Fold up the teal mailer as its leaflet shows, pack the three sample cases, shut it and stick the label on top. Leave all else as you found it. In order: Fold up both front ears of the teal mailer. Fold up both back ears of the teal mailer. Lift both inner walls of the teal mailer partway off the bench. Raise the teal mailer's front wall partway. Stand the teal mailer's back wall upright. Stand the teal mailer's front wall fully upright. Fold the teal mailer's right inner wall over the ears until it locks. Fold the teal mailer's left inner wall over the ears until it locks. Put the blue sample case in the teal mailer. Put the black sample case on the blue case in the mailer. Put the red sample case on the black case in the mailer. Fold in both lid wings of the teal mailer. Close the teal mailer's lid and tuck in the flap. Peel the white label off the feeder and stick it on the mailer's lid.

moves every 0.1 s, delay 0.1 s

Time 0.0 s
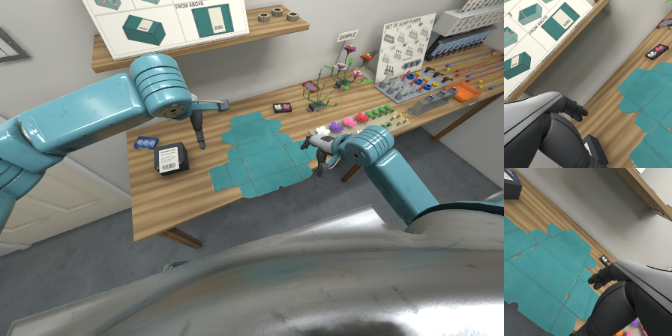C559 R551620331500600500470500595096t515488623i521606624m504606625e603595256 L462587334500600500530500405096t515512623i521394624m504394625e404551279 E483559

hold
E501490
E503466
E506433
E509402
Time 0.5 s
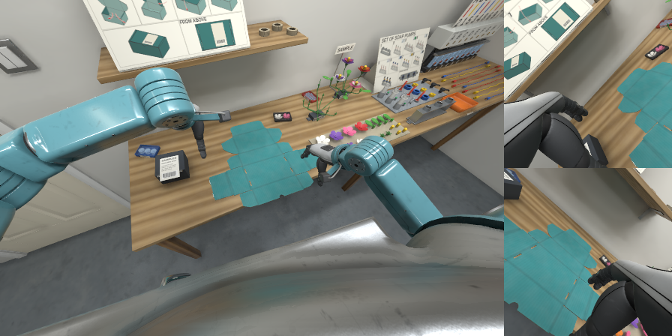C552 R552622329500600500471500596096t515488623i521606624m504606625e604597253 L463589333500600500529500404096t515512623i521394624m504394625e404553278 E484552

E510381
E511375
E510386
E508412
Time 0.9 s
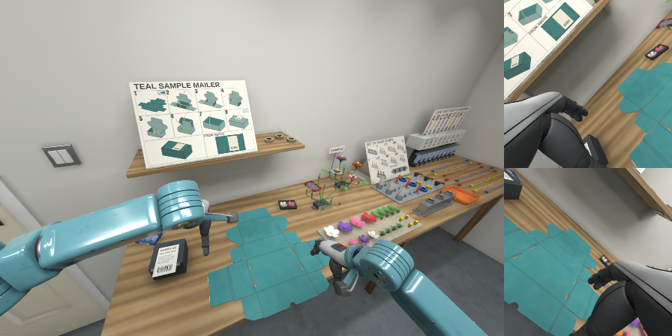C522 R556633322500600500476500597096t515488623i521606624m504606625e605608243 L468600329500600500524500403096t515512623i521394624m504394625e407564278 E486522

E504448
hold
hold
hold
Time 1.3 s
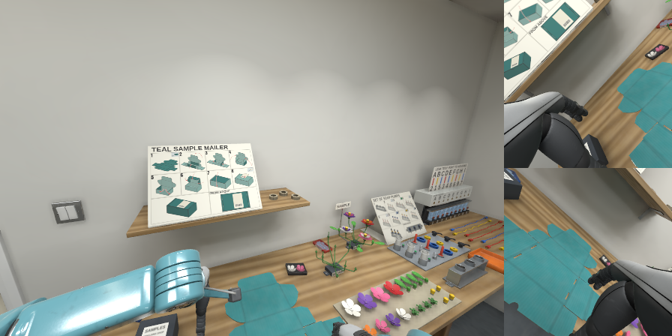C512 R558637321500600500477500597096t515488623i521606624m504606625e605612242 L470604330500600500523500403096t515512623i521394624m504394625e407568279 E487512

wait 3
B500499500
B501492501
B501480503
B502467505
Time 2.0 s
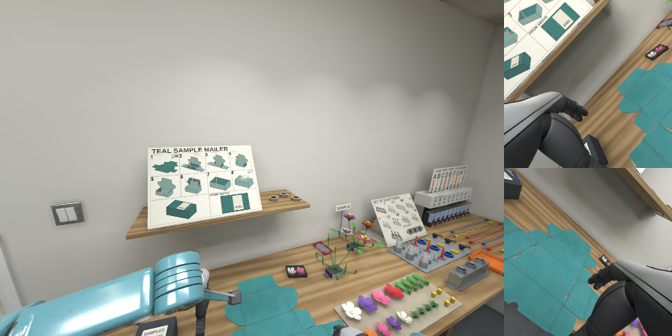C512 R558637321500600500477500597096t515488623i521606624m504606625e607612243 L470604330500600500523500403096t515512623i521394624m504394625e410568280 E487512

B503455506
B504446508
B505441509
B505439509
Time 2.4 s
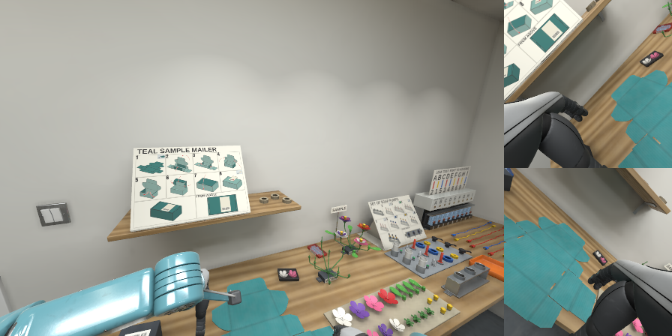C512 R558637321500600500477500597096t515488623i521606624m504606625e608612243 L470604330500600500523500403096t515512623i521394624m504394625e411568280 E487512

B505439508
B504443508
B504450507
B503460506
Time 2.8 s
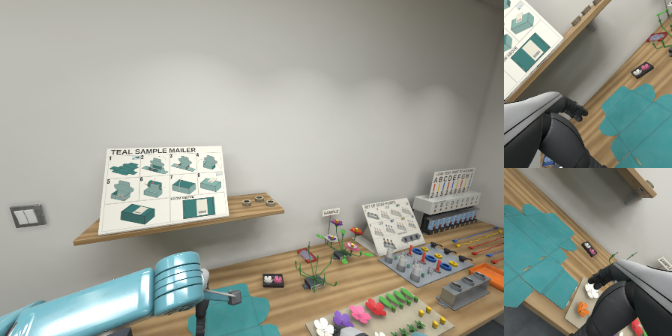C512 R557637320500600500477500597096t515488623i521606624m504606625e607612243 L469604330500600500523500403096t515512623i521394624m504394625e409568279 E487512

B502471504
B501484503
hold
hold
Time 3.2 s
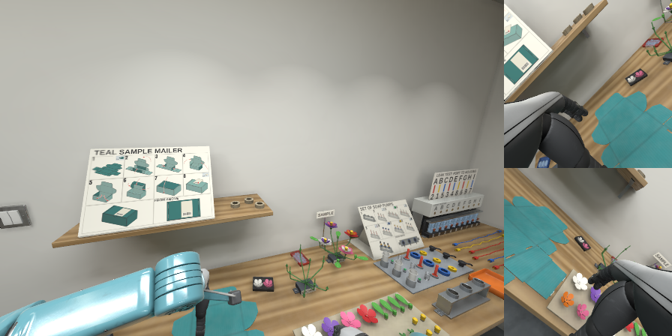C512 R557637320500600500477500597096t515488623i521606624m504606625e604612242 L469604330500600500523500403096t515512623i521394624m504394625e407568279 E487512

hold
hold
hold
hold
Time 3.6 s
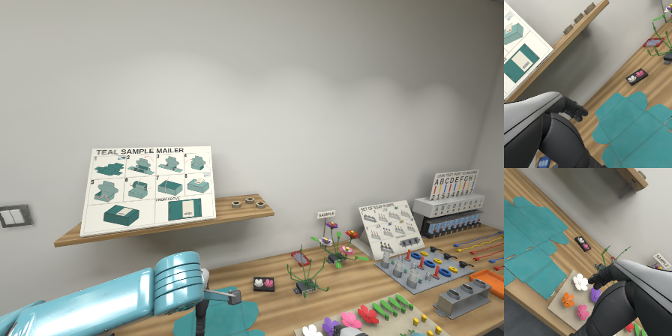C512 R558637320500600500477500597096t515488623i521606624m504606625e605612242 L470604330500600500523500403096t515512623i521394624m504394625e407568279 E487512

hold
hold
hold
R500502500 L500502500e502507500
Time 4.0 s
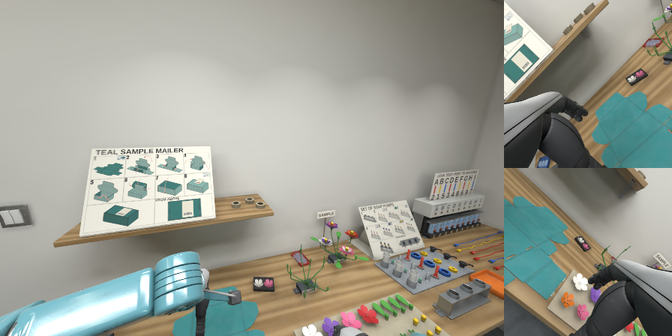C512 R558637321500600500477500597096t515488623i521606624m504606625e605612242 L470604330500600500523500403096t515512623i521394624m504394625e407568279 E487512

R500508500e501506501 L500508500e504524499
R500516500e502514501 L500517500e507541499
R500524500e502520500 L500524501e508549499
R500528500e501522499 L500529501e509552499
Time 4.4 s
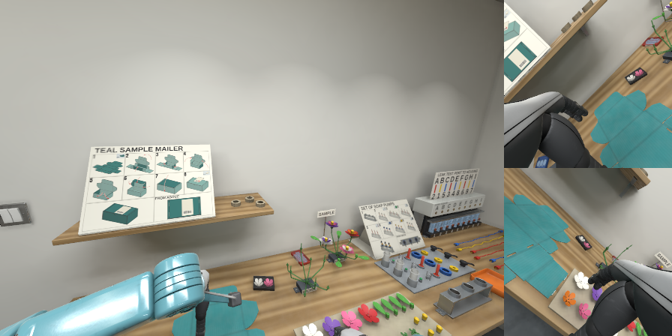C512 R558638319500600500477500597096t515488623i521606624m504606625e606613241 L470605329500600500523500403096t515512623i521394624m504394625e410578278 E487512

R500527500e501522499 L500528500500500500500e509549499
R500525500e501521500 L500525500e509544500
R500523500e501521501 L500522500e510542500
R500520500e501521501 L500520500e511541501
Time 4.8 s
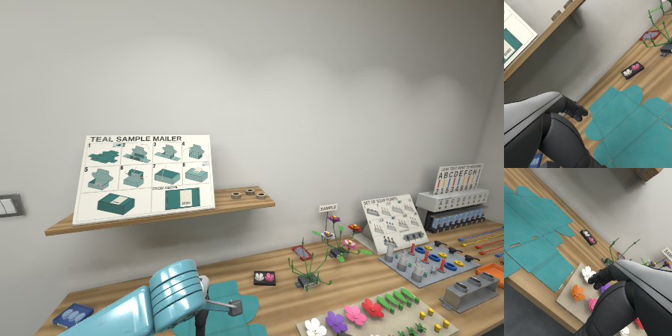C512 R559639316500600500477500597096t515488623i521606624m504606625e607612237 L470606326500600500523500403096t515512623i521394624m504394625e414588274 E487512

R500514500e502519503 L501514499e513538502
Le513526500
hold
hold
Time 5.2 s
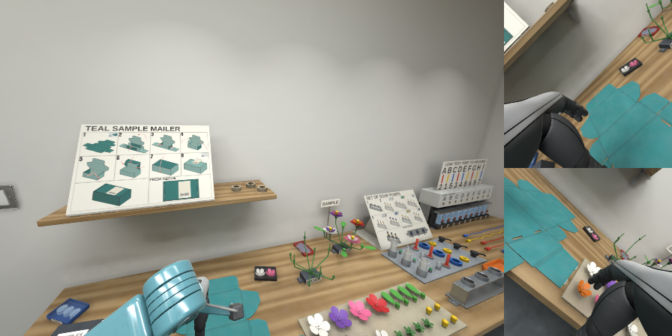C512 R559637314500600500477500597096t515488623i521606624m504606625e608610235 L471604323500600500523500403096t515512623i521394624m504394625e419592272 E487512

hold
hold
hold
E503508
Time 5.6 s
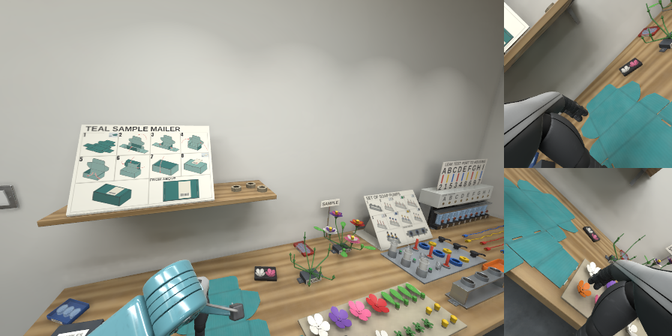C512 R559637314500600500477500597096t515488623i521606624m504606625e608610236 L471604323500600500523500403096t515512623i521394624m504394625e419592272 E487512

E512532
E523564
E533594
E538609
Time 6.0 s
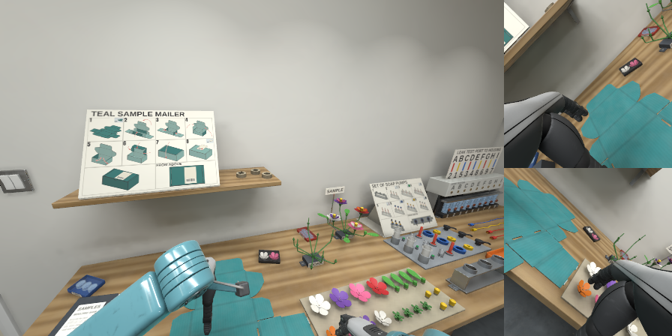C521 R564633311500600500483500599096t515488623i521606624m504606625e608606230 L477600325500600500517500401096t515512623i521394624m504394625e422588277 E491521

E537604
E529580
hold
hold
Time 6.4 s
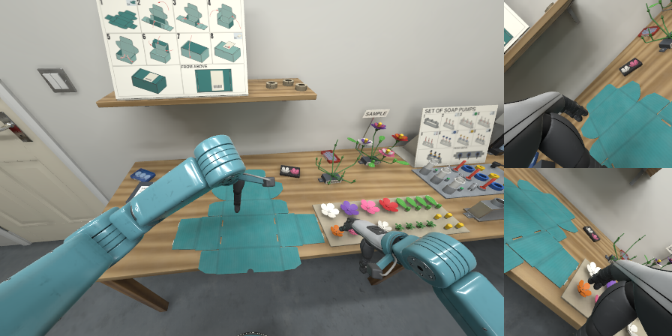C545 R576624304500600500498500600096t515488623i521606624m504606625e607597217 L492591331500600500502500400096t515512623i521394624m504394625e430579291 E499545

hold
hold
hold
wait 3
Li499500500m500513500
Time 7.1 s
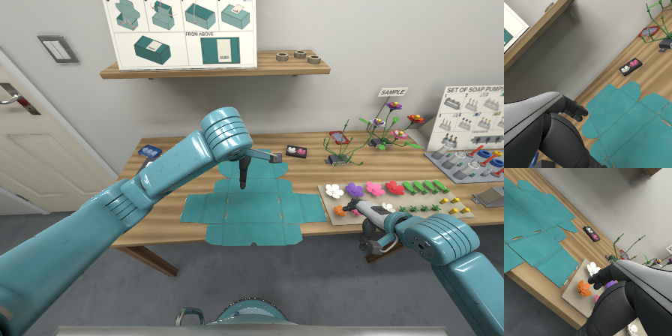C548 R577623303500600500499500600096t515488623i521606624m504606625e607596216 L493590331500600500501500400096t515512623i521394624m504394625e431578293 E500548

Li497500500m500539491
Li495500500m501556468
Li495500500m502545454
Lm502522461
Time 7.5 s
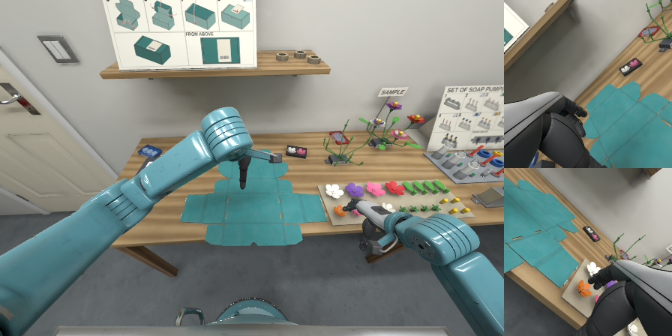C548 R577623303500600500499500600096t515488623i521606624m504606625e607596216 L493590331500600500501500400074t515512623i516395624m505451595e431578293 E500548

Lm501505480
hold
Lm500500498
hold
Ri499500500m500496500
Ri497500500m500476497
